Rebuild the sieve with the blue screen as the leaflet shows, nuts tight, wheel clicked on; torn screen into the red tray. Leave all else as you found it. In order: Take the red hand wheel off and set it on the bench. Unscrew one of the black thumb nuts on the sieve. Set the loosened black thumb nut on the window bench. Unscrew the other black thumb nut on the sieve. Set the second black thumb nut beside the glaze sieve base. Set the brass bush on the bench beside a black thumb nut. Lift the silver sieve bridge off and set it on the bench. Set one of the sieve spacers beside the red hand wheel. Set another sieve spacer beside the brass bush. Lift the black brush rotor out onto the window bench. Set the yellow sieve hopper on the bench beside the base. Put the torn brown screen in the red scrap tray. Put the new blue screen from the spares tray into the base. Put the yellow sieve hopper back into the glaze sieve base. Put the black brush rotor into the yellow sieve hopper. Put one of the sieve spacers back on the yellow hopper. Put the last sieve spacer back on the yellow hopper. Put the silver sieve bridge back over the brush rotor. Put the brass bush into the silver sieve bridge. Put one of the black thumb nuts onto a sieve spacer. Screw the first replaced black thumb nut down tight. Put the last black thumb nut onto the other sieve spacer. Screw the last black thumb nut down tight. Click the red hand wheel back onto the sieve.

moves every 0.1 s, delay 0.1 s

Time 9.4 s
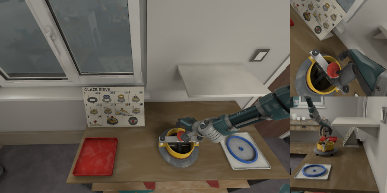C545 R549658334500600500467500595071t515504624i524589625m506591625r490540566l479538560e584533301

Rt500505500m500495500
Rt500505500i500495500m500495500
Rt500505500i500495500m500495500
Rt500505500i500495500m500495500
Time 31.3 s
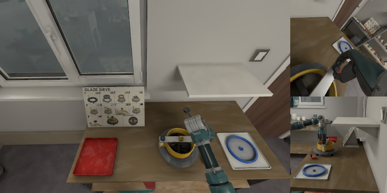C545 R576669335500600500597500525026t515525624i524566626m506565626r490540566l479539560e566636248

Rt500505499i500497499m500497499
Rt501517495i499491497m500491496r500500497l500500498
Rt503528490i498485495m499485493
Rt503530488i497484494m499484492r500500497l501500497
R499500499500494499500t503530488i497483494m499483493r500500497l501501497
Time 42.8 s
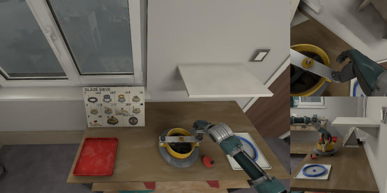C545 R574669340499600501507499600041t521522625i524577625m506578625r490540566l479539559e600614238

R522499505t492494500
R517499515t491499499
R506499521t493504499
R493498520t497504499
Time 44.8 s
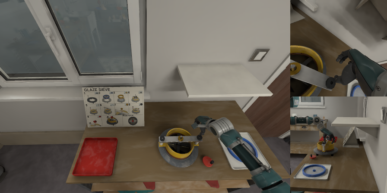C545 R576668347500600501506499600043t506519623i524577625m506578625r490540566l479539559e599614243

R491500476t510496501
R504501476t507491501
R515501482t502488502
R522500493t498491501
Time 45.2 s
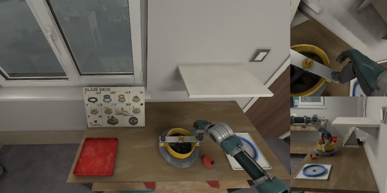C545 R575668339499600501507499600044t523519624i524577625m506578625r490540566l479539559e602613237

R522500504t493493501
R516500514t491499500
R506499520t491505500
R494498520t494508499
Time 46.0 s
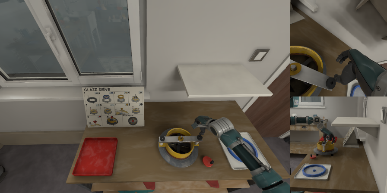C545 R574668346500600501506499600039t509523623i524577625m506578625r490540566l479539559e599614243

R491501478t508496502
R498501482t506492502
Rt502488502
Rt499491501
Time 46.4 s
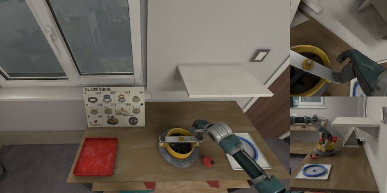C545 R573668341499600501507499600041t519521624i524577625m506578625r490540566l479539559e600614239

Rt497493500
Rt496494500
R503500496t495496499
R510499491t495499499
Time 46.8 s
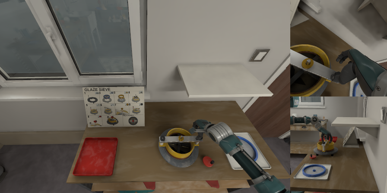C545 R573668341499600500507500600050t518512625i524577625m506578625r490540566l479539559e600614238

R517499492t495501499
R521499499t495502500
R517499510t496504500
R509499518t498505500
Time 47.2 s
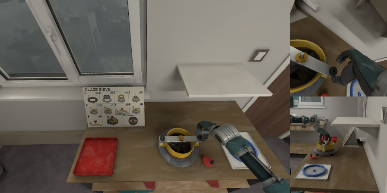C545 R580668340500600500507500600050t513512624i524577625m506578625r490540566l479539559e603611237

R498499519t500505500
R488499516t502504500
R481499508t503502500
R477499498e494505503
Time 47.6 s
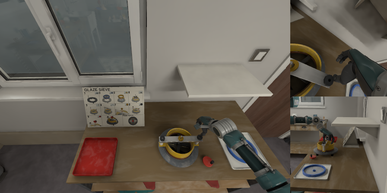C545 R578668347500600500507500600044t511519624i524577625m506578625r490540566l479539559e600613243

R480500487t505498501
R488501479t504496501
R499502476t504493501
R510501478t501489501
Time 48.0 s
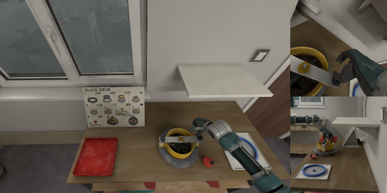C545 R573668342499600501507499600038t520524624i524577625m506578625r490540566l479539559e601613239

R518501486t497488501
R523500498t493490501
R520500510t491496500
R511499518t491502500
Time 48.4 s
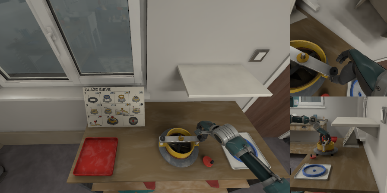C545 R580668340499600500507500600053t518509625i524577625m506578625r490540566l479539559e604610237

R498499519t495504499
R487499516t498505499
R481498508t501505500
R477499498t504504500
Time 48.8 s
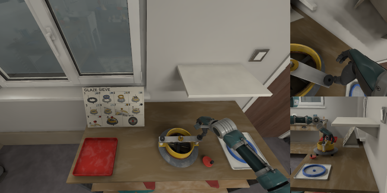C545 R578668347500600500507500600049t508514624i524577625m506578625r490540566l479539559e601612243

R480500487t508502501
R486501478t509497501
R498501475t508493501
R510501478t504487502
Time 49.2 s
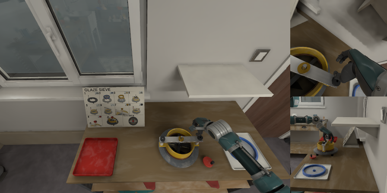C545 R573668343499600501507499600036t517527623i524577625m506578625r490540566l479539559e600614241

R519501487t499486501
R523502498t495488501
R520501509t491494500
R511499518t490501500
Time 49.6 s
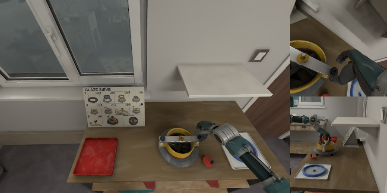C545 R579668340499600500507500600054t521508625i524577625m506578625r490540566l479539559e604610238

R499499520t493505500
R487499516t497507500
R481499508t501508500
R477499498t504507500
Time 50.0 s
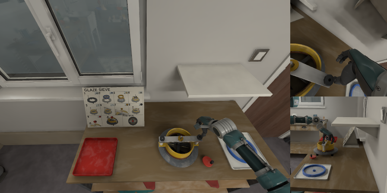C545 R578668347500600500507500600050t507512624i524577625m506578625r490540566l479539559e601612243

R480500487t509504500
R486500479t510499501
R498501475t508494501
R511501479t503492501
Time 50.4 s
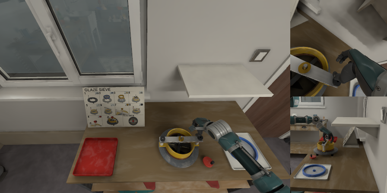C545 R573668342499600501507499600041t518522624i524577625m506578625r490540566l479539559e601613239

R514501483t500493501
R509501485t496496500
R502500488t495499500
R499499492t496501500
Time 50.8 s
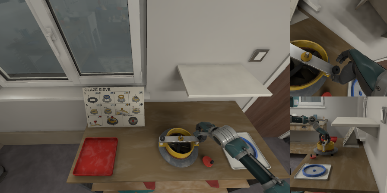C545 R576669337499600500507500600048t518514625i524577625m506578625r490540566l479539559e603610235

R498499495t498502500
hold
R499500497
hold
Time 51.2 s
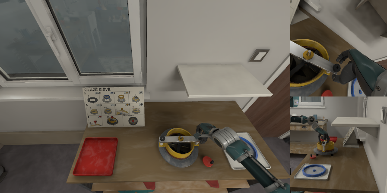C545 R576668335500600501507499600047t515516625i524577625m506578625r490540566l479539559e604610234

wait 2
R498499499500499500500t500505500i500495500m500495500
R498498499500498500500
R498499499500497500500t500505500i500495500m500495500
R499500499500497500500t500504500i500495500m500495500
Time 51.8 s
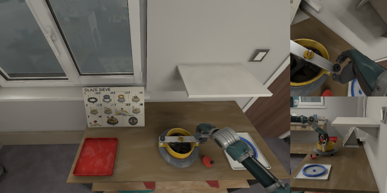C545 R576668335499600500506500600040t515519625i524573625m506574625r490540566l479539559e604609233

R499500498500497500500t500504500i500495500m500495500
R500498498500497500500t500504500i500495500m500495500
R499499499500497500500t500505500i500495500m500495500
R499500500500497500500t499505500i500495500m500495500
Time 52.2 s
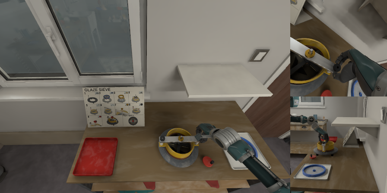C545 R576668335499600500501500600029t516524625i524567625m506568625r490540566l479539559e605608234

Rt499505500i500499500m500498500
Rt500503499i500498499m500498499
Rt501509498i499496499m500496498r500500498l500500499
Rt502513496i499493498m500493497r500500497l500500497
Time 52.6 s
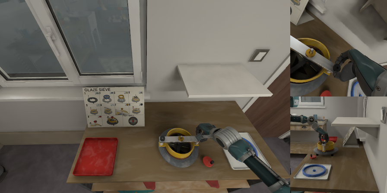C545 R576668335499600500499500600024t515527625i524565625m506566626r490540566l479539559e606607234

Rt502514496i499493498
R499498498t501515496i499492498m500492497r500500497
R499497499t501512497i499493498m500493498r500500497l501500498
R499496499t500509498i499494499m500494498l501501498
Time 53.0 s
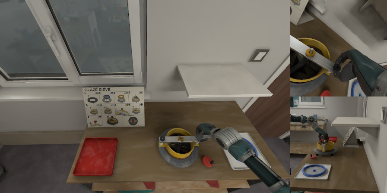C545 R576668335499600500499500600022t515528624i524565625m506566625r490540562l479540556e606607234

R499496499t501509498r500500497l500501498
R499496499l500500498
Rr500500497l500500498
hold
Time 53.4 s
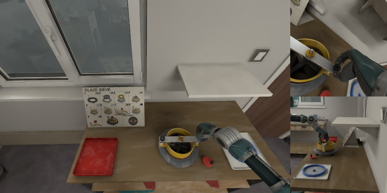C545 R576667335499600500499500600023t516527624i524564626m506566625r491540559l479540553e606606234

Rr499501498l500501498
hold
R499498498
R499492498r500501499l500501499
R501485499
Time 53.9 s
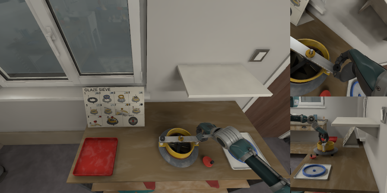C545 R576666335499600500499500600023t516527624i524564626m506566625r490541557l478541552e607606234

R509486499t501511497i499494498r500502499
R520494499
R528512500500499500500
R531528500
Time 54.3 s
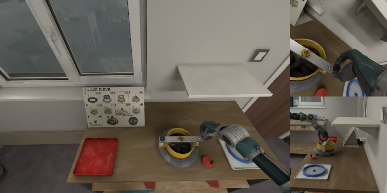C545 R583664335499600500498500600023t516527624i524564625m506565625r490543556l478542551e610601234

R532538500
R532539500t501513497i499494498m500494498
R531539500t501514497i499493498m500493498
R529540499t501515496
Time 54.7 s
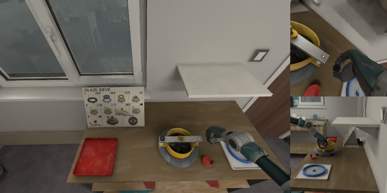C545 R594678335499600500498500600023t516527624i524564625m506565625r490543556l478542551e609602234

R523543499500499499500
R516544499
R507536500m499492497
R502525499
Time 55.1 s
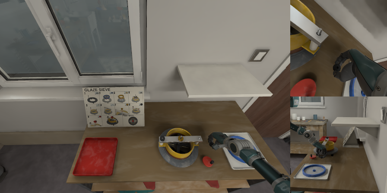C545 R603696335499600499497501600022t515528624i524564625m507565626r490543556l478542551e606606239

R499514499
R499507498
R499502499
hold
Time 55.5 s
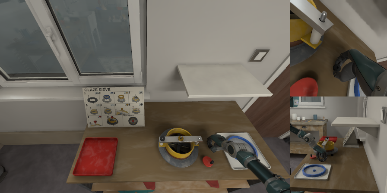C545 R604702335500600500497500600022t516528624i524564625m506565625r490543556l478542551e603610241

hold
R498499499
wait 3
R498501499
R498503499
R499499499
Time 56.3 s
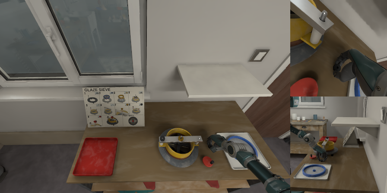C545 R603702335500600500497500600022t515528624i524564625m506565625r490543556l478542551e603611241

hold
hold
hold
hold
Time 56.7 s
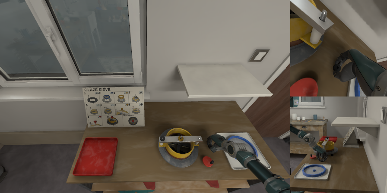C545 R604702335500600500497500600022t515527624i524564625m506565625r490543556l478542551e603610241

hold
R499499498t502514496
Rt501507499i499497499m500497499
R499498498t500499500i500501500m500501500
hold
R498497499t500499500i500502500m500502500
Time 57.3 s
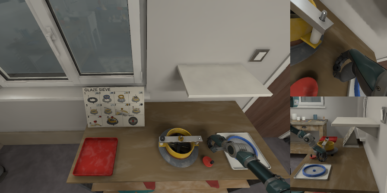C545 R604702335500600500497500600025t516526625i524565625m506566625r490543556l478542551e603610241

Rt500498500i500502500m500502500
R498494499t500497500i500503500m500503500
R498482499501503500500t500492500i500509500m500508500r500498503l500500502
R495467499501506500500i500509500m500508500r500498506l501498505
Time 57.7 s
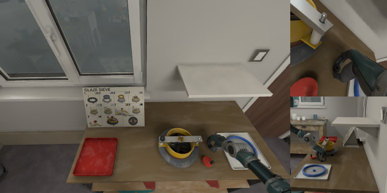C545 R603699335500600500498500600033t515522625i524569625m506570625r490542557l478542551e604609240

R485455498500510500500r500500505l500498503
R475450498499513500500r500500503l501498505
R466450499500516500500r500500502l500499504
R462452499500516500500r500500502
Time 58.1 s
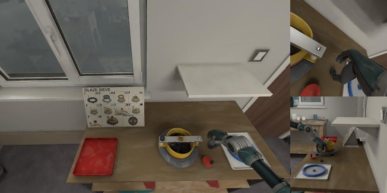C545 R597682335500600500512500599044t515517625i524576625m506576625r490541562l479539556e605608234

R458457499500516500500r500500502
R455462499500516500500r500500502l501500501
R448473499500516500500
R443482498499516500500r500500502
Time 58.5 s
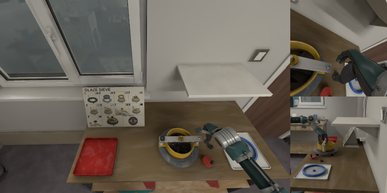C545 R578665335500600501537499593044t516517625i524576625m506576625r490541564l479539559e596618233

R439488498499516500500r500499501
R439489499500516500500r500499501
R439489499500515500500
R439488499500515500500
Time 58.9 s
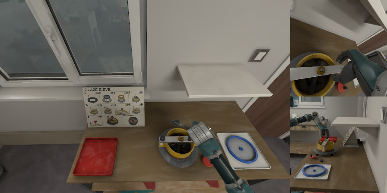C545 R558661334500600501555499584044t516517625i524576625m506576625r490540566l479539559e583628239

R439488498499516500500e448519530
R440490498499516500500e447514530
R443496498500517499500e447510525
R449503498500517499500
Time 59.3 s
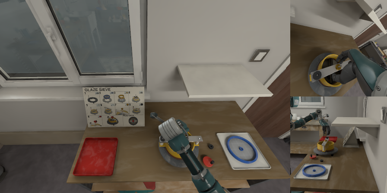C545 R532656334500600501574500567044t516517625i524576625m506576625r490540566l479539559e557637252

R466510498500513500500
R484513499500508500500
R497512499
R500506499500501500500
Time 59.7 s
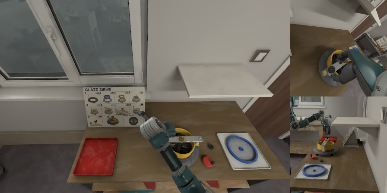C545 R523660334501600501582499557044t516517625i524576625m506576625r490540566l479539559e548639254

hold
R499500499
hold
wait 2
R499507499t499506500i500495500m501495500
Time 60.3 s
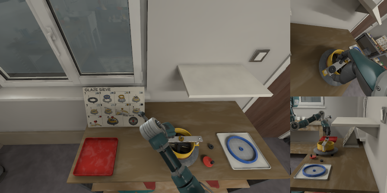C545 R523661334501600500582499557044t516517625i524576625m506576625r490540566l479539559e547639254

R498514500
R498518500i500495500m500495500
R498516500t500505500i500495500m500495500
R498511499t500505500i500495500m500495500
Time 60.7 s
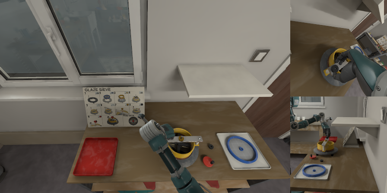C545 R523668334501600500582499557032t515523625i524570625m506570625r490540566l479539559e547639252

R498505499t500505500i500495500m500495500
R499502499t500505500i500495500m500495500
Rt500500499i500495500m500499500
Rt500502500i499499500m500499500
R499501499t501514496i499495498m500494497r500500499l500500499
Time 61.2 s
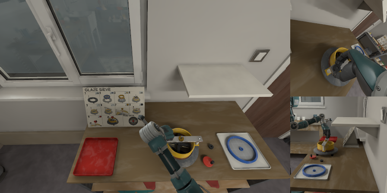C545 R523669334501600501582499557025t515526625i524565626m506566626r490540566l479539559e547639252

Rt502526492i498489496m499488495r500500497l500500498
Rt504534487i498484495m499484493l500500497
Rt503532487r500500497
R499500499500494500500m499484493r500500497l501501498
R499500499500483500500i497485494r500500497l501501498
